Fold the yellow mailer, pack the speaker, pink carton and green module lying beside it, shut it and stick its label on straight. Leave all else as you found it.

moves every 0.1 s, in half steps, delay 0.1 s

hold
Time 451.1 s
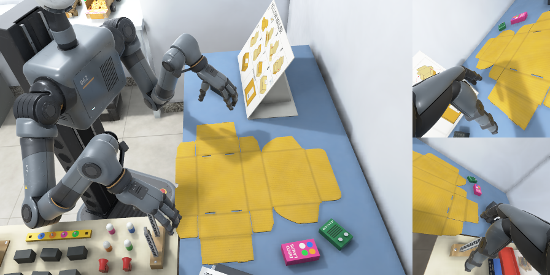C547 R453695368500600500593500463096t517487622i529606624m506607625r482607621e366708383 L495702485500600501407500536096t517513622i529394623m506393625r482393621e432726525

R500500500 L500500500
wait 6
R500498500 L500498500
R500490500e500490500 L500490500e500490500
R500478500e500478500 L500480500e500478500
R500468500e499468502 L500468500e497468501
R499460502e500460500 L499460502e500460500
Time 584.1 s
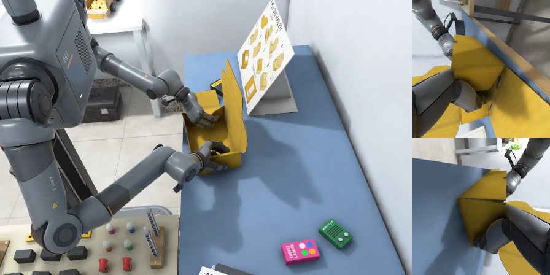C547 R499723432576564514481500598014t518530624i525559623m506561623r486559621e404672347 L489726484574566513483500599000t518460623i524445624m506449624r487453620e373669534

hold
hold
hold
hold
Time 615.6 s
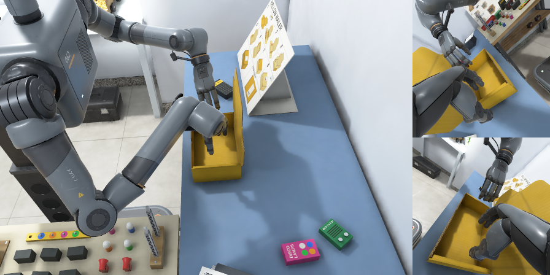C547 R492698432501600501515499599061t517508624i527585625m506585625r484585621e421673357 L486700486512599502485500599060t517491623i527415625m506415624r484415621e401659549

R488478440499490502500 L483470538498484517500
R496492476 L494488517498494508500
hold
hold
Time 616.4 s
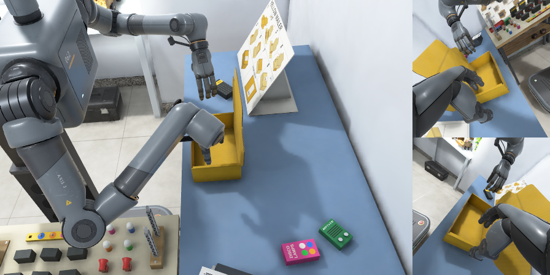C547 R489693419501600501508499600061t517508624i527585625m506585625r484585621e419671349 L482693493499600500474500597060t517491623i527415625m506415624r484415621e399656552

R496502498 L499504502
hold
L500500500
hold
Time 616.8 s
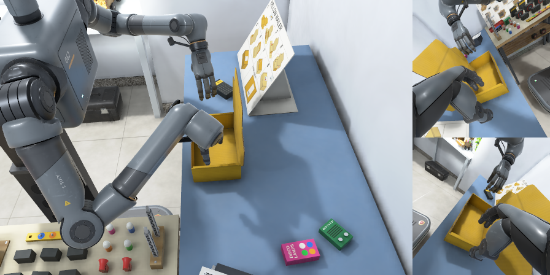C547 R489693419501600501508499600061t517508624i527585625m506585625r484585621e418671349 L482694494499600500474500597060t517491623i527415625m506415624r484415621e398656552

hold
Re508488484
Re515468461
Re521456450
R500502500e522450448
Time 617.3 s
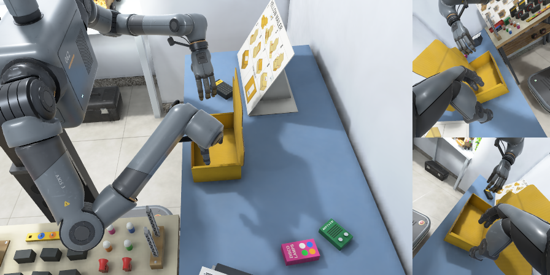C547 R489693419501600500508500600061t517508624i527585625m506585625r484585621e421665342 L482694494499600500474500597060t517491623i527415625m506415624r484415621e398656552

R498502499e522448453
Re522448457
hold
Re506486492
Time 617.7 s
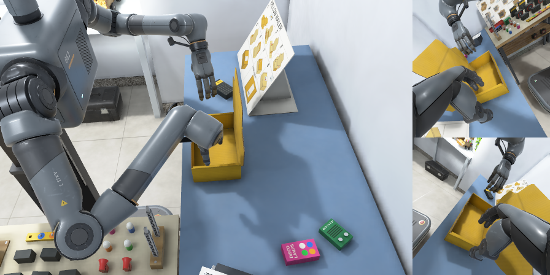C547 R489693419501600500508500600061t517508624i527585625m506585625r484585621e425656334 L482694493499600500474500597060t517491623i527415625m506415624r484415621e398656552

hold
hold
hold
R509488464500514500500t500498500i500502500m500502500r500502500 L504502509500484500500t500501500i500499500m500499500r500499500
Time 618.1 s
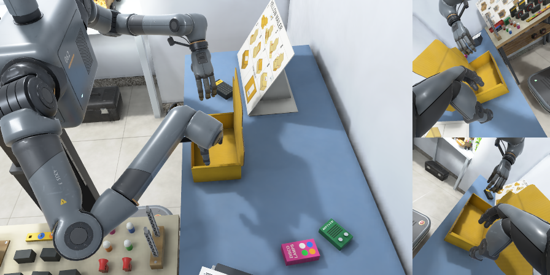C547 R489693419501600501508499600061t517508624i527585625m506585625r484585621e426654333 L482694494499600500474500597060t517491623i527415625m506415624r484415621e398656552

R517474430500530500500t500493500i501507500m500507500r499508500 L510504521500470500500t500507500i501494500m500494500r499494500
R519470418502536501500t500487500i501512500m500513500r499513500 L511504523500464500500i501493500m500493500r499493500
R521470419502536501500t500484499i501514500m500516500r499513499 L511504523500464500500
R525474423499536502500t500486498i501511499m500514500r499511500 L512504524500464500500
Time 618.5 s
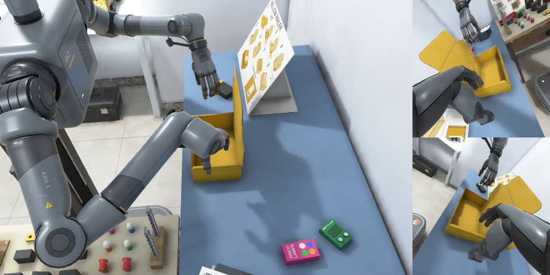C547 R493687405501600501529498596081t517498624i528595625m506595625r483596622e416649326 L484694498499600499454500589072t517497623i528409625m506409624r483409621e393656552

R531480428499534502500i501508498r499508500 L514504525503464499500
R540490433500534500500m500504500r499506500 L513506527503464499500
R548500439498536499500 L512504524500464500500
R558512446498536499500 L511504523500464500500
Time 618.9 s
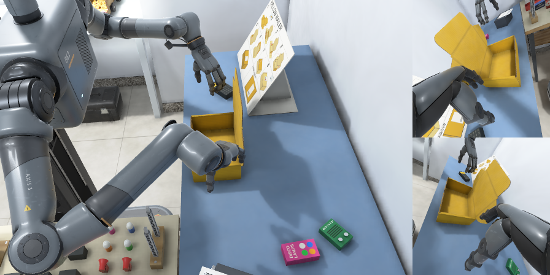C547 R500684389501600501554499584096t517488622i529602625m506607625r482606621e412646323 L487696503499600500431500573073t517498623i528408625m506408624r483408621e388658550

R568520454500534500500 L512504524500464500500
R571524457500534500500 L512506524500466500500
R574526459498536499500 L512506524500466500500
R574526459498536499500 L512506524502464501500
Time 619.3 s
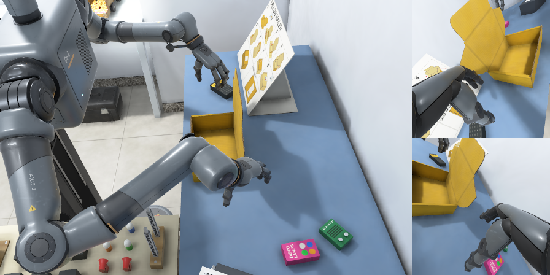C547 R515688379500600501575499566096t517487622i529603625m506607625r482607621e418649326 L489696509499600499414500551074t517498623i528408625m506408624r483408621e385661547

R572526460500534500500 L512504524502464501500
R573526458501534498500 L512504524501464498500
R573526458499536497500 L513506522501464498500
R572528460498534499500 L512506521502466501500
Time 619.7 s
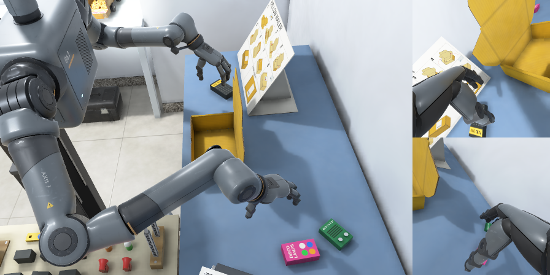C547 R531694369500600501590499544096t517487622i529603625m506607625r482607621e426653332 L492698514500600499403500525074t517498623i528408625m506408624r483408621e384665542

R570530463498532499500 L512504524502466501500
R561538468499528497500 L512504524500464500500
R548548475499522497500 L512504524500464500500
R530560484498514499500 L511504523502466501500
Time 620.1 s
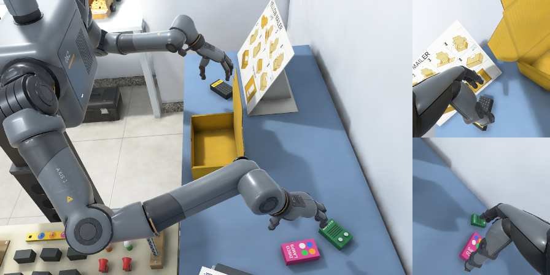C547 R544700362500600501597499524096t517487622i529603625m506607625r482607621e433654338 L495698519500600499400500502074t517498623i528408625m506408624r483408621e385668539

R514566494498508499500 L512504521500466500500
R505546498 L512506521500464500500
L512506524502464501500
L512504524503464499500
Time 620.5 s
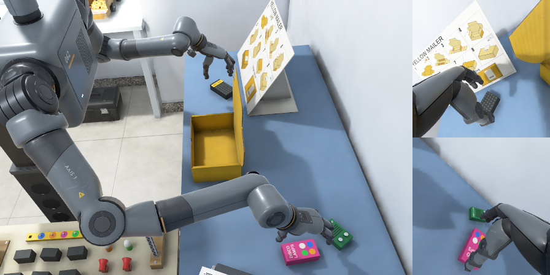C547 R549713359500600501599499517096t517487622i529603625m506607625r482607621e436657343 L498700525499600499404499471074t517498623i528408625m506408624r483408621e388673533

L511504523501464498500
R499500502 L511506523500466500500
L511510523502468501500
L511520519502472501500
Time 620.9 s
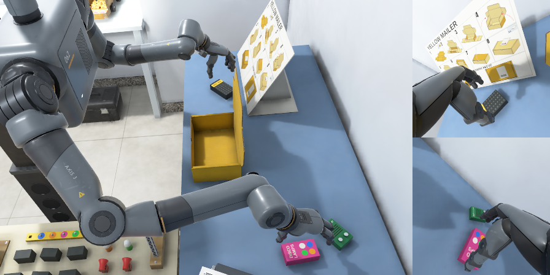C547 R549713359501600501599499517096t517487622i529603625m506607625r482607621e436657343 L500701530500600500416500447074t517498623i528408625m506408624r483408621e393675528

L508534515500478500500
L506552510500486500500
L503562504500492500500
L500542500
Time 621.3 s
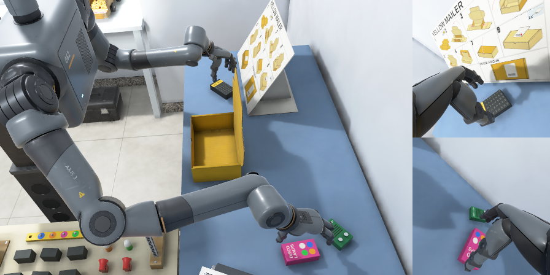C547 R549713359501600501599499517096t517487622i529603625m506607625r482607621e436657343 L502710533499600500424499435074t517498623i528408625m506408624r483408621e394677524

L499514502
hold
hold
hold
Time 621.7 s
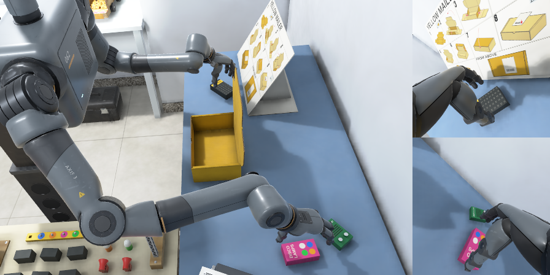C547 R549713359501600501599499517096t517487622i529603625m506607625r482607621e436657343 L502714533499600500425499434074t517498623i528408625m506408624r483408621e394677524

hold
R502500501
R504500502
hold
L502500501
hold
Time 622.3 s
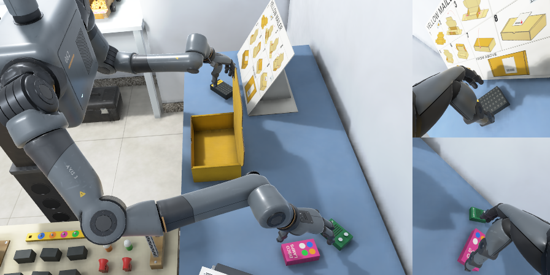C547 R549713360501600501599499517096t517487622i529603625m506607625r482607621e437657344 L502714533500600500425499434074t517498623i528408625m506408624r483408621e394677524

hold
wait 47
L498504499
L498528499
L498556499
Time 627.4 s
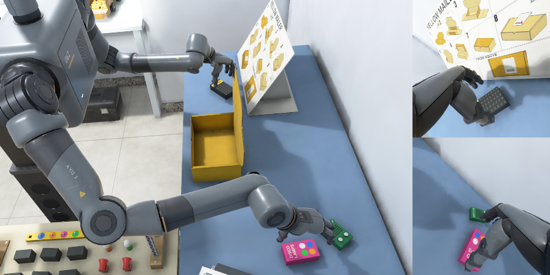C547 R549713360501600501599499517096t517487622i529603625m506607625r482607621e436657344 L502715533500600500425500434074t517498623i528408625m506408624r483408621e393677523

L497562501
L497554501
L498532499
hold
